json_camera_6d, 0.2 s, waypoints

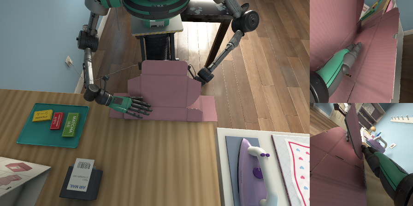R -107 37 808, 36 50 79, 91 -2 -41, 29, tips 56 104 73, 26 144 97, 4 153 102, -18 145 97, -39 121 88. L 121 5 892, -20 60 78, 78 -38 49, 30, tips 55 -104 75, 27 -144 96, 4 -154 101, -18 -144 98, -40 -121 88. Base. Camera 1551, -2 -47 -88
{"right": {"position": [-0.107, 0.037, 0.808], "rotation": [0.184, -0.866, 0.465, 0.913, -0.025, -0.407], "gripper": 0.029, "thumb": [0.056, 0.104, 0.073], "index": [0.026, 0.144, 0.097], "middle": [0.004, 0.153, 0.102], "ring": [-0.018, 0.145, 0.097], "little": [-0.039, 0.121, 0.088]}, "left": {"position": [0.121, 0.005, 0.892], "rotation": [-0.587, -0.708, 0.393, 0.784, -0.377, 0.493], "gripper": 0.030, "thumb": [0.055, -0.104, 0.075], "index": [0.027, -0.144, 0.096], "middle": [0.004, -0.154, 0.101], "ring": [-0.018, -0.144, 0.098], "little": [-0.040, -0.121, 0.088]}, "base": [0.000, 0.000, 0.000]}

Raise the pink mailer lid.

{"right": {"position": [-0.107, 0.033, 0.823], "rotation": [0.180, -0.866, 0.466, 0.914, -0.027, -0.405], "gripper": 0.030, "thumb": [0.059, 0.103, 0.074], "index": [0.026, 0.144, 0.097], "middle": [0.004, 0.153, 0.102], "ring": [-0.017, 0.144, 0.098], "little": [-0.040, 0.123, 0.085]}, "left": {"position": [0.125, 0.007, 0.903], "rotation": [-0.586, -0.715, 0.381, 0.794, -0.411, 0.448], "gripper": 0.016, "thumb": [0.055, -0.104, 0.075], "index": [0.026, -0.142, 0.099], "middle": [0.003, -0.139, 0.115], "ring": [-0.018, -0.140, 0.102], "little": [-0.040, -0.123, 0.084]}, "base": [0.000, 0.000, 0.000]}
